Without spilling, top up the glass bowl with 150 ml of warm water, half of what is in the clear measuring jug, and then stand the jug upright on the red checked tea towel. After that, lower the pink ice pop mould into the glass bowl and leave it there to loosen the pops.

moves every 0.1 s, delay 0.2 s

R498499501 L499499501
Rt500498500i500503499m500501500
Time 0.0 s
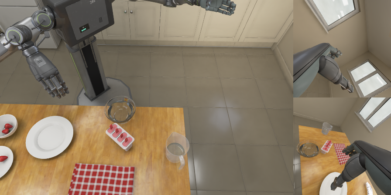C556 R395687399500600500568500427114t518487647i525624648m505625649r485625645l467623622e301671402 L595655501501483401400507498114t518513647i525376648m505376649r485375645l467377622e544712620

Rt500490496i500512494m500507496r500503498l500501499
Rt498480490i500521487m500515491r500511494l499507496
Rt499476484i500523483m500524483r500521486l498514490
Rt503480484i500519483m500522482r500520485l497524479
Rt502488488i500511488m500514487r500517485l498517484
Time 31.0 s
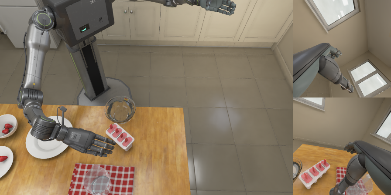C556 R443725346533593518591474467114t518473639i525638640m505639640r485639636l467636613e350719399 L595655501501483401400507498114t518513647i525376648m505376649r485375645l467377622e544712620

R508512521487480505500
R508511521487480504500
R508511520487480504500
R507511520488480504500
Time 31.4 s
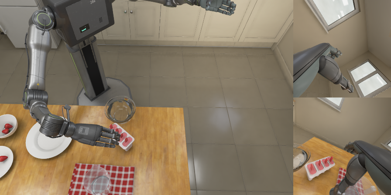C556 R446730353524597510597476493114t518473639i525638640m505639640r485639636l467636613e355721400 L595655501501483401400507498114t518513647i525376648m505376649r485375645l467377622e544712620

R507510520488480503500
R507509520488480503500
R507508519488480502500
R506508519488480502500
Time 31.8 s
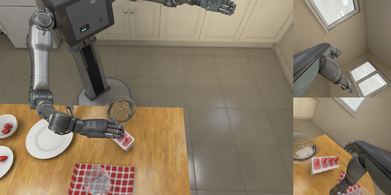C556 R448734359519598500596481519114t518473639i525638640m505639640r485639636l467636613e360724402 L596655501501483401400507498114t518513647i525376648m505376649r485375645l467377622e544712620

R506508518489479502500
R506507518489479501500
R507506518489479501500
R507505518489480500500
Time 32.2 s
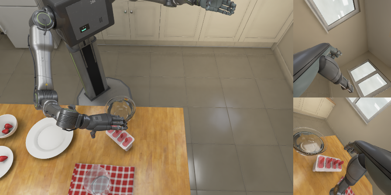C556 R451737364518598490589488544114t518473639i525638640m505639640r485639636l467636613e366726403 L596655501501483401400507498114t518513647i525376648m505376649r485375645l467377622e544712620

R506505517490480500500
R505504514491483500500
R504503512493485500500
R503501509495489500500
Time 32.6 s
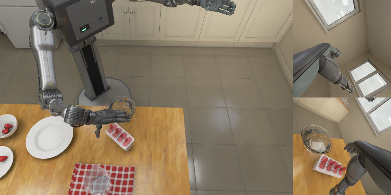C556 R454739369520597483578495562114t518473639i525638640m505639640r485639636l467636613e369728405 L596655501501483401400507498114t518513647i525376648m505376649r485375645l467377622e544712620

R501501506497493500500
R500500503498496500500
hold
hold
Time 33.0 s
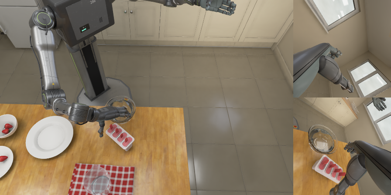C556 R455740372523595480568500573114t518473639i525638640m505639640r485639636l467636613e372729406 L596655501501483401400507498114t518513647i525376648m505376649r485375645l467377622e544712620

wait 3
R498500500
hold
hold
R499503499t500503502i500496502m500496502r500496503l500495504
R499507499t500507504i500493505m500493505r500493505l500492506
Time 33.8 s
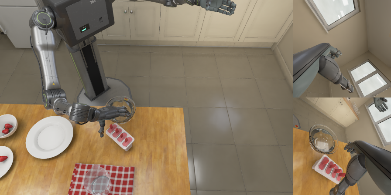C556 R455740372523595479567500574114t518473639i525638640m505639640r485639636l467636613e373729406 L596655501501483401400507498114t518513647i525376648m505376649r485375645l467377622e544712620

R500514498t500510506i500490506m500490506r500490506l500490507
R502519496t500509506i500489507m500490507r500489506l500492505
R503526494500499500500t500506504i500489505m500489504r500489504l499494504
R505531493t500506503i500489503m500489502r500489502l499496502
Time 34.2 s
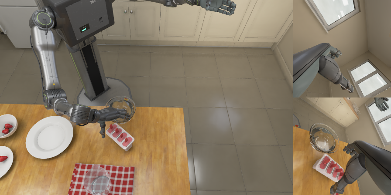C556 R456743372523595479567500574114t517481644i525630645m505630646r485631642l467624622e373730407 L596655501501483401400507498114t518513647i525376648m505376649r485375645l467377622e544712620

R505534493t500507502i500490501m500489500r500494500l500496502
R506534493t500509501m500495500r500495500l500498501
R505531494t500508501i500497500m500496500r500495500l500498501
R504526495t500506500r500496500
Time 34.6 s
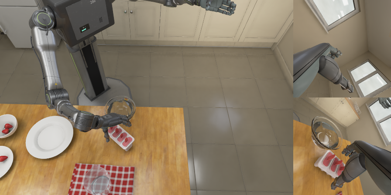C556 R458754369523595480566500575108t517490648i525615649m505616649r485619645l467617625e375732409 L596655501501483401400507498114t518513647i525376648m505376649r485375645l467377622e544712620

R503520497t500503501i500497500l500499501
R502514498t501512502i500493501m500496500
R501509498t500501500i500501500m499500500
R500505499t500498499i500503500m500501500
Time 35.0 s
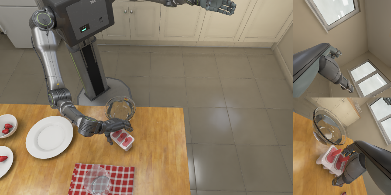C556 R460763368523595480566500575097t518498649i525612649m505613649r485614645l467616626e377735411 L596655501501483401400507498114t518513647i525376648m505376649r485375645l467377622e544712620

hold
hold
hold
Rt500501500m500498500r500498500l500498501
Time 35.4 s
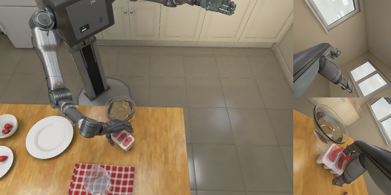C556 R460765367523595479566500575098t518498648i525614649m505613649r485614645l467613627e377735412 L596655501501483401400507498114t518513647i525376648m505376649r485375645l467377622e544712620

Rt500504500i500496500m500495500r500495500l500495502
Rt500504500m500495500r500495500l500495502
Rt500504500i500496500m500495500r500495500l500496502
Rt500504500i500496500m500495500r500495500l500496501
Rt500504500i500496500m500495500r500495500l500495501
Rt500504500i500496500m500495500r500495500l500495500
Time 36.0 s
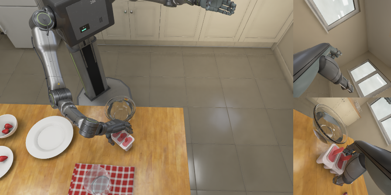C556 R460765367523595479566500575087t518503648i525609649m505607649r485608645l467607630e377735412 L596655501501483401400507498114t518513647i525376648m505376649r485375645l467377622e544712620

Rt500504500i500496500m500495500r499500500l500496500
Rt500504500i500496500m500495500r500501500l500496500
Rt500504500i500496500m499500500l500496500
Rt500499500i500496500m500501500l500496500
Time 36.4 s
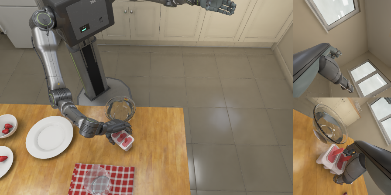C556 R460765367523595479566500575077t518508648i525604649m505602649r485605645l467601630e377735412 L596655501501483401400507498114t518513647i525376648m505376649r485375645l467377622e544712620

Ri500496500l500496500
Rt500503500i500500499m500499500l500502500
Rt500508500i500498500m500497500r500499500
Rt501513500i500496500m500496500r500498500
Ri500494500m500496499
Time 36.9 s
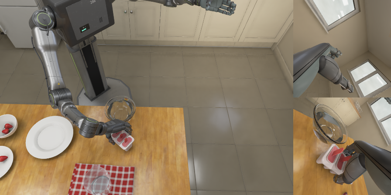C556 R460765367523595479566500575075t518509648i525600649m505602649r485605645l467597630e377735412 L596655501501483401400507498114t518513647i525376648m505376649r485375645l467377622e544712620

Rt500512499i500492500m500494499
Rr500498500l500499500
hold
Rr500498500
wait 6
R498498500
R498494500
R498490500
R499481501
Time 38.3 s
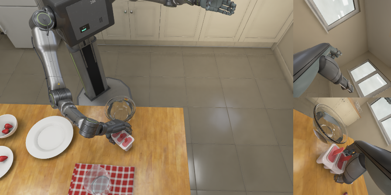C556 R460765367523595479566500575071t518511648i525599649m505601649r485604644l467598630e377735412 L596655501501483401400507498114t518513647i525376648m505376649r485375645l467377622e544712620

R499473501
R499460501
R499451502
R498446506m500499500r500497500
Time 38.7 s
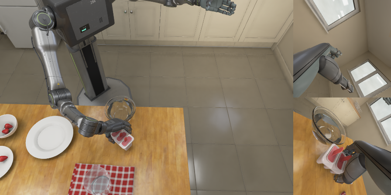C556 R460761367523595479566500575070t518511648i525598649m505600649r485604644l467598630e377734411 L596655500501483401400507498114t518513647i525376648m505376649r485375645l467377622e544712620

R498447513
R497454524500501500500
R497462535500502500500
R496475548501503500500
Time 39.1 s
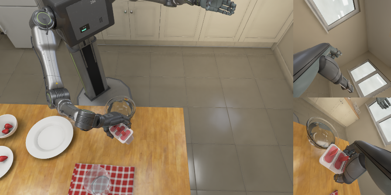C556 R460742369523595479566500575069t518511648i525598649m505598649r485604644l467598630e378727406 L596655501501483401400507498114t518513647i525376648m505376649r485375645l467377622e544712621

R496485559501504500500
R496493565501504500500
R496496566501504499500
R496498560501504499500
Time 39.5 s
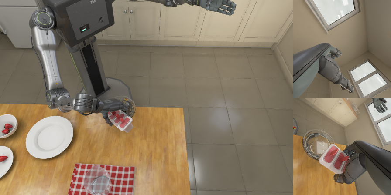C556 R460735383522595478569501573069t518511648i525598649m505598649r485604644l467598630e377731409 L596655501501483401400507498114t518513647i525376648m505376649r485375645l467377622e544712621

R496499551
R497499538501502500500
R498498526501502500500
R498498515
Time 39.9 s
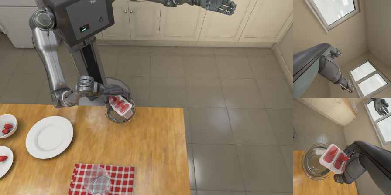C556 R459734405522595477572500569069t518511648i525598649m505598649r485604644l467598630e379742418 L596655501501483401400507498114t518513647i525376648m505376649r485375645l467377622e544712620

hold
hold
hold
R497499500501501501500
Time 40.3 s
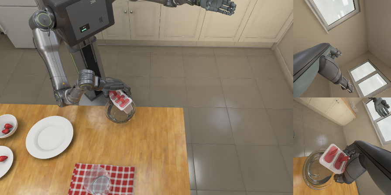C556 R459734410521595477573500568069t518511648i525598649m505598649r485604644l467598630e380744420 L596655501501483401400507498114t518513647i525376648m505376649r485375645l467377622e544712620

R497500499501502502500
R496503498502505503500
R495505498502507504500
R495511498503509505500
R496515499502510506500
